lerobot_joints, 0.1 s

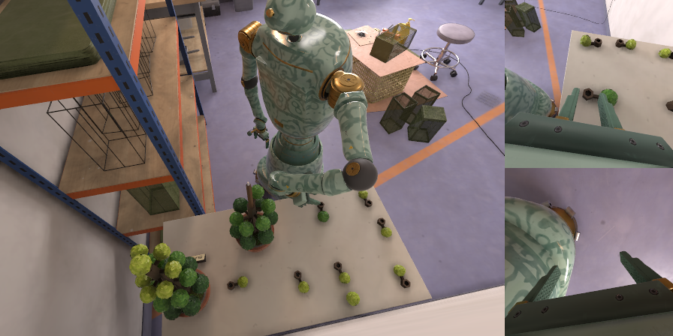R joints 2 24 -81 41 -16 -19 -73, 27 -284 341, 0 1 -100, -1 -100 -1, 110. L joints 99 51 -128 112 133 -119 64, 293 361 779, -58 45 -68, 62 79 -1, 35. Torso joints 248. Base. Camera 760 583 1715, -33 -45 -83, -76 65 -5
{"right_j1.pos": 2.2, "right_j2.pos": 24.1, "right_j3.pos": -81.1, "right_j4.pos": 41.4, "right_j5.pos": -15.6, "right_j6.pos": -19.1, "right_j7.pos": -73.3, "right_grip.pos": 100, "left_j1.pos": 98.7, "left_j2.pos": 51.0, "left_j3.pos": -127.9, "left_j4.pos": 112.3, "left_j5.pos": 132.9, "left_j6.pos": -119.2, "left_j7.pos": 64.5, "left_grip.pos": 32, "t1.pos": 247.9, "forward.pos": 0.0, "left.pos": 0.0, "turn_left.pos": 0.0}

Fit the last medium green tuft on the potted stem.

{"right_j1.pos": 2.2, "right_j2.pos": 24.1, "right_j3.pos": -81.1, "right_j4.pos": 41.5, "right_j5.pos": -15.5, "right_j6.pos": -19.2, "right_j7.pos": -73.3, "right_grip.pos": 100, "left_j1.pos": 97.0, "left_j2.pos": 52.3, "left_j3.pos": -127.9, "left_j4.pos": 112.5, "left_j5.pos": 130.0, "left_j6.pos": -118.1, "left_j7.pos": 63.9, "left_grip.pos": 28, "t1.pos": 247.9, "forward.pos": -0.2, "left.pos": -0.1, "turn_left.pos": 0.0}
